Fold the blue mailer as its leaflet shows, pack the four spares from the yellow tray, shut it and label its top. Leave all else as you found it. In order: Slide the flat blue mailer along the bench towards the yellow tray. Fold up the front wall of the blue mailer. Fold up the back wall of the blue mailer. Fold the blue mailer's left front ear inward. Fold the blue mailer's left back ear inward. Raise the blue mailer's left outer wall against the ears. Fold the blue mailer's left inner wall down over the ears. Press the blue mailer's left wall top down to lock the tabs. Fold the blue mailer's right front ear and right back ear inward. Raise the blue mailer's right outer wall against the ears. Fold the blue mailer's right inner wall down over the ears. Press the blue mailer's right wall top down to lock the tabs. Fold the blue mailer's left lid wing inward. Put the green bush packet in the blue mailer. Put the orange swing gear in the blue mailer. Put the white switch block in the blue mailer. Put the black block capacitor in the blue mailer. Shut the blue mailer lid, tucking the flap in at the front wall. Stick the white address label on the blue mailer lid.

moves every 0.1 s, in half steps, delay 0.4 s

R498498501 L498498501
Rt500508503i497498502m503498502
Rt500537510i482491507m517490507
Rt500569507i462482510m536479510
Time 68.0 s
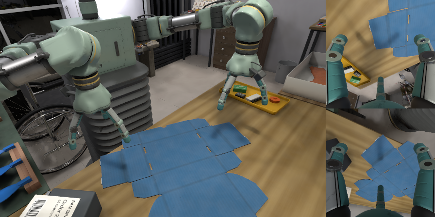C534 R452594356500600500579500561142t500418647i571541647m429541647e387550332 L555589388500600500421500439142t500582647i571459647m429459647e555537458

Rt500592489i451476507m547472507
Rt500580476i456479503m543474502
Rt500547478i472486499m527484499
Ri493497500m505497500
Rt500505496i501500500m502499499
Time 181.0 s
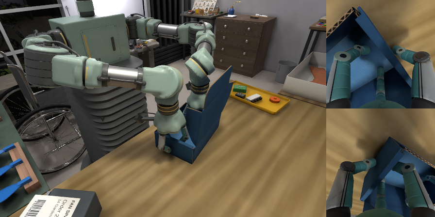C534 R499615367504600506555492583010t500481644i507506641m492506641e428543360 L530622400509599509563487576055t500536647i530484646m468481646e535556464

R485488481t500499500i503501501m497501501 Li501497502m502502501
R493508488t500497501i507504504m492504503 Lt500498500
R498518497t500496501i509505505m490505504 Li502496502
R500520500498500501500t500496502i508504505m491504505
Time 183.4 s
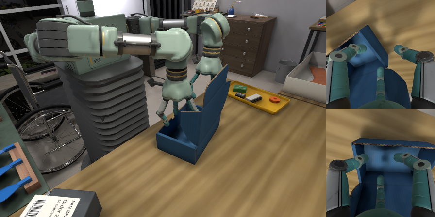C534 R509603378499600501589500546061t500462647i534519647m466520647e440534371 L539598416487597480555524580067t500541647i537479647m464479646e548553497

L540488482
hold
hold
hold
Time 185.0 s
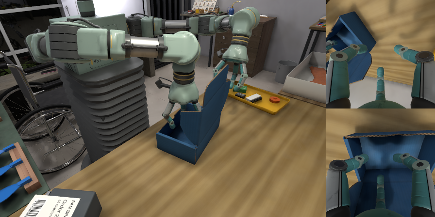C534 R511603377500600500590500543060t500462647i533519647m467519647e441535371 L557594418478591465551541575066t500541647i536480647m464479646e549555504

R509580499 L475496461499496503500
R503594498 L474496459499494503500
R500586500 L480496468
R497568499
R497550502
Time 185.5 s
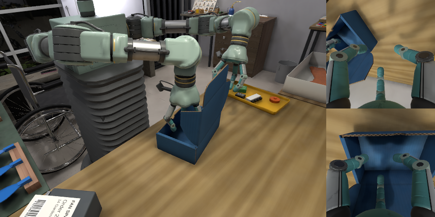C534 R512610377499600500589501546060t500462647i533519647m467519647e443539372 L556594415477591465550542575066t500541647i536480647m464479646e548555502

R497538502 L492496503
R496524500 L473498513503500498500
L447500521510500494500
R494522499 L426504521517500489500
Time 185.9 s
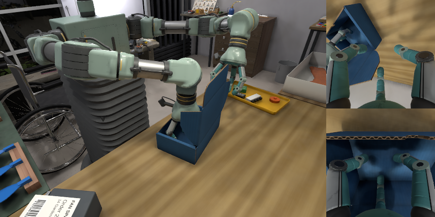C534 R513622377499600500589501546060t500462647i533519647m467519647e444547372 L553593411477591464549542576066t500541647i536480647m464479646e548555499

L411504513524500485500
Ri499502501m501501501 L409504494525500484500
L414506476526500486500
Rm502502501 L436504474520502490500m502496501
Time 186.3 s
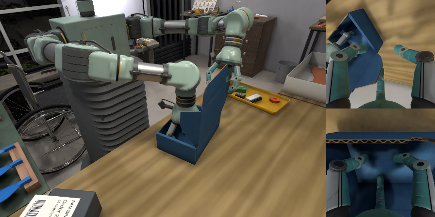C534 R513623377501600500589500546060t500462646i533518646m466518646e444548372 L547593414480592468550538578067t500541647i536480647m464480646e548555500

hold
Rt500499501i499503502 Lm501494501
hold
Rm502502501 Lm503494500
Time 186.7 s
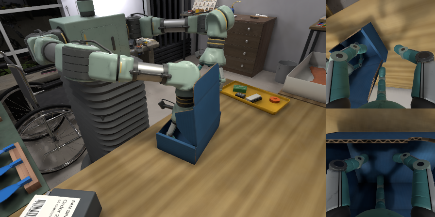C534 R513623377501600500589499546060t500462646i533518646m466518646e444548372 L534594413489597481552522582066t500541647i536480647m464483646e547551493

Lm504494500
Rm502503501 L490502485503502498500m504494500
Ri499504502 L479506463510502494500m504494500
L474512443515502490500
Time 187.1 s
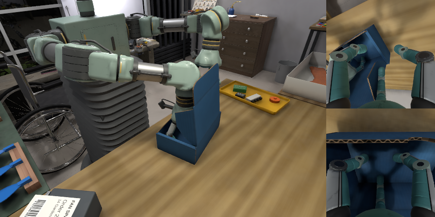C534 R513623377501600500589500546060t500462647i533518646m467518646e444548372 L533594413489598482552521583067t500541647i536480647m463481647e547550492

L475520431518502491500m503494500
L485522431514502491500
Ri502504502 L499522442510502494500m501498500
Rt500499500i503504502 L509518454507502496500m500499500
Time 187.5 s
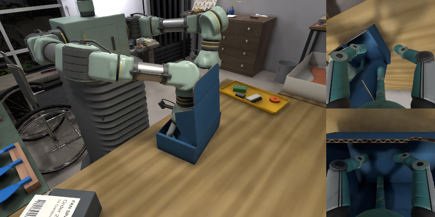C534 R513622376501600500589500546058t500462647i530518646m467518647e444548372 L532595409491598485552517584066t500541647i536480647m465479647e545549486

L516514466
Ri504504502 L510506482
L497498502m499500500
Ri505505501 L476492525m498501500
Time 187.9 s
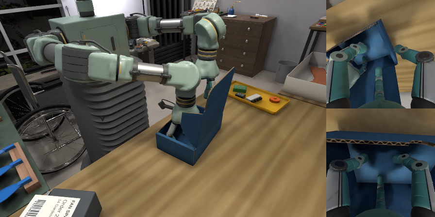C534 R513622376501600500589500546058t500462647i531519646m467519647e444548372 L530599400495600492553510584066t500541647i536480647m468475647e540548474

L458484546
Ri506505501 L438482558502500499500m497502500
Rm500503501 L423486565505500497500m497502500
Ri506505502 L431490570m497503500
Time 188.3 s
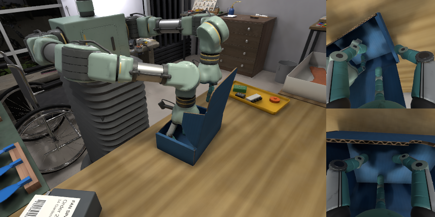C534 R513623376501600500589499546058t500462647i531519646m467519647e444548372 L530600399495600492553509584066t500541647i536480647m467476647e539548473

L461492577m499502500
L492492569501500502500
Ri507505502 L504494547m501500500
Rm499502501
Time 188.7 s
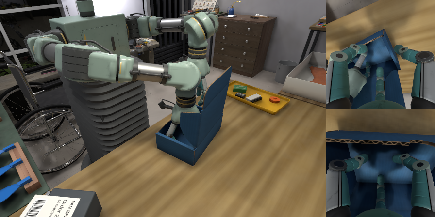C534 R513623376501600499589500546059t500462646i531519646m468519646e444548372 L520597409497600494554507584067t500541647i536480647m464478647e542547479

hold
Ri508505503 L500498500
hold
hold
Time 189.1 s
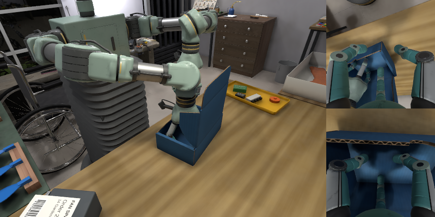C534 R513623376501600499589500546059t500462646i531519646m468519646e444548372 L519597418496600494554507584067t500541647i536480647m464479647e545547486

Ri509505503
Rm498502502 L500498500
L503498501
Ri510506503
hold
Ri510506503m497503501
hold
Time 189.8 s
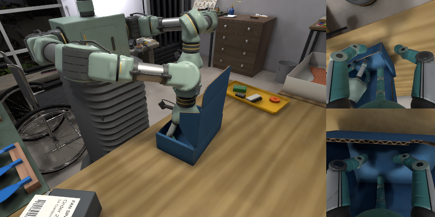C534 R513623376501600500589500546059t500462646i531519646m468519646e444548372 L519597418496600494554507584067t500541647i536480647m464479647e545547486

Ri511506503
Ri506503502m499501501 L501498502t500497500i497502500m503502500
R494506502499504503500t500501501i505502502 L513496520500496500500i496502499m504502499
R494484499499508503500 L529492546502494499500t500498500i498501500m502501500
R496446498499510503500t500502500 L548486576503490498500t500498499i497502499m503502499
R494406499m498499500 L562480598503488498500t500496499i496502499m504503499
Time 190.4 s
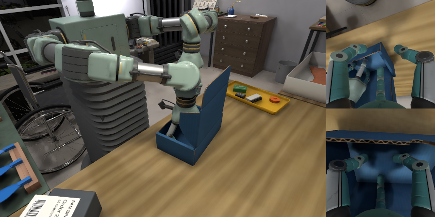C534 R513623376501600500589499546059t500462647i532519646m468519646e444548372 L520597418496600494554507584066t500541647i535480647m465479647e545547487

R484378505t500500499i499499499m500499499 L567476614503486498500t500498500i498501500m502501500
R464380511i497498499 L571476620503486498500t500497500i497502500m503502500
R431408518502498499500i496498499 L571478620505486497500t500501501i502499501m498499501
R397440518502494499500 L574480617506486498500
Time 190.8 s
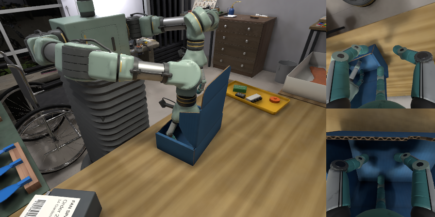C534 R513617376499600500591501542061t500464647i536520648m467520647e444544372 L527595427497600495550506586057t500537646i532482646m468482646e547546497

R374464499503484498500 L573480615506486498500
R365472477505470497500 L572478613506486498500
R366474452507458496500 L565480606505486497500
R370474440508450495500 L555482591503488498500
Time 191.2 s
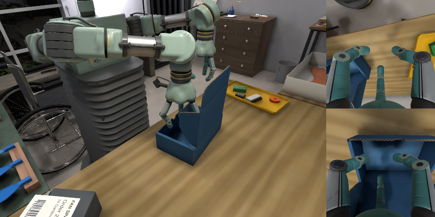C534 R505601378500600500590500543059t500463646i533519647m468519646e435532367 L539592446499600497543504590056t500536647i531482646m469482647e548544517

R372476432510448494500 L537488562503492498500
R372476429509446492500e361492460 L520492532
R374474428509446492500
R377474429507448493500
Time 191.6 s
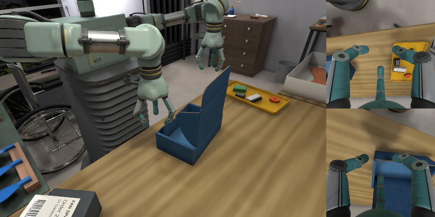C534 R481596372503600503578496562058t500463646i532518647m468519646e414529356 L551589465499600499535501594058t500537647i532482647m468482647e546543533

R387476437508452495500
R402480446507458496500
R433486465505470497500
hold
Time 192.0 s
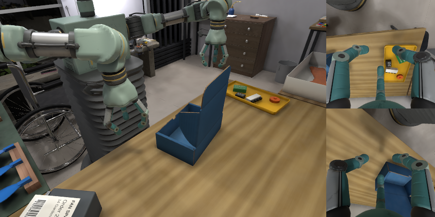C534 R464593362505599509559490580058t500463646i532518647m468519646e391527350 L553588467500600500534500594058t500537647i532482647m468482647e545543536

R487496494500494500500
hold
hold
hold
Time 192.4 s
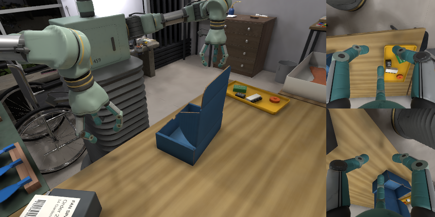C534 R451591355506599513542486589058t500463646i532518647m468519646e377528350 L553588467500600500534500594058t500537647i532482647m468482647e545543536

hold
hold
R499496503 L497496502
L495496503
hold
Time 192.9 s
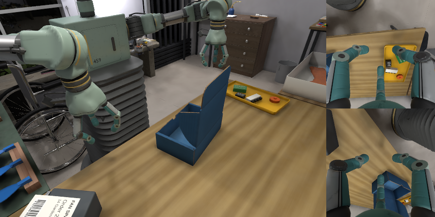C534 R451591354505599513542486590058t500463646i532518647m468519646e377528350 L553588467500600500534500594058t500537647i532482647m468482647e545543536

hold
R498498501
hold
hold
B503502500
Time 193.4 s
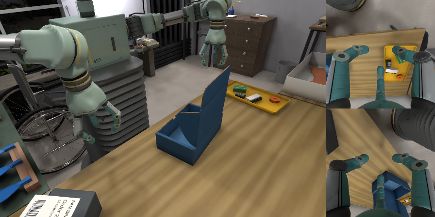C534 R451590355505599513542486590058t500463646i532518647m468519646e377528350 L553588468500600500534500594058t500537647i532482647m468482647e545543536

B512507501
B525515501
B537522502
B544527502
B544527502
B537523502
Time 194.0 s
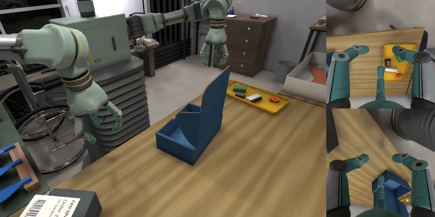C534 R457590353506599513542486590058t500463646i532518647m468519646e383528348 L558587466501600500534500594058t500537647i532482647m468482647e550543535

L489490505 B525516502
B511507501
hold
hold
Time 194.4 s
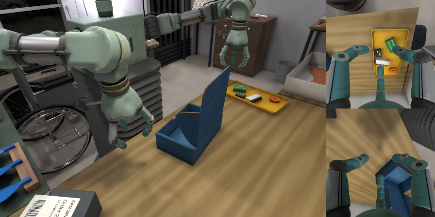C534 R480591348504599513542486590058t500463646i532518647m468519646e403528343 L581590462499600500534500594058t500537647i532482647m468482647e569543531

hold
hold
hold
hold
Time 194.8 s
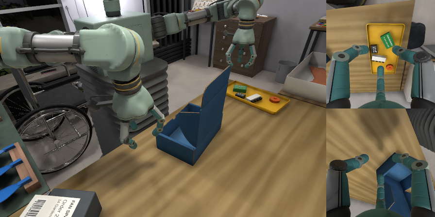C534 R479590348506599513541486590058t500463646i532518647m468519646e405528343 L579587462501600500534500594058t500537647i532482647m468482647e572542531

hold
hold
hold
hold
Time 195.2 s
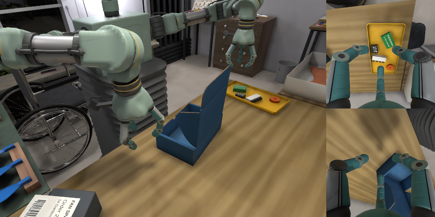C534 R481591348505599513541486590058t500463646i532518647m468519646e407528343 L581589462500600500534500594058t500537647i532482647m468482647e573543530

hold
hold
L507518503t500504500i503498500m497498500
L515542505500502500500t500505500i504497500m496497500
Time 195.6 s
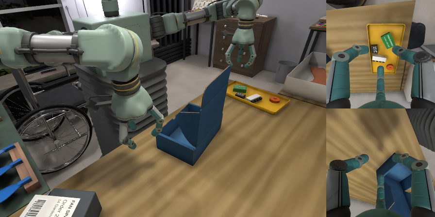C534 R480590348505599513541486590058t500463646i532518647m468519646e406528343 L580588462500600500534500594058t500537647i532482647m468482647e573543530

L526572507500504500500
L531590509
L531590509500504500500
L529578508500504500500m499500500
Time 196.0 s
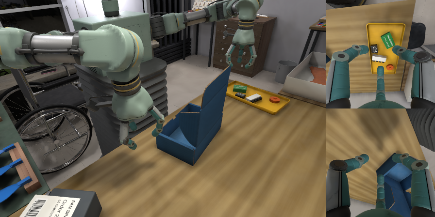C534 R480590348505599513541486590058t500463646i532518647m468519646e406528343 L582592462500600500534500594064t500540647i535480647m466480647e573544531

L518550505
L509524504499502498500
L501506502
hold
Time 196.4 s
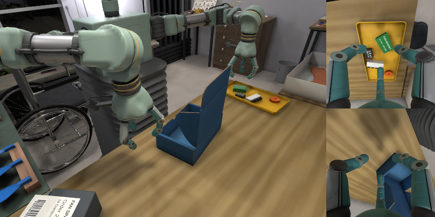C534 R480590348505599513541486590058t500463646i532518647m468519646e406528343 L587606463500600500536500593067t500541647i536479647m464479647e573550532

hold
hold
L497528499
L496558498
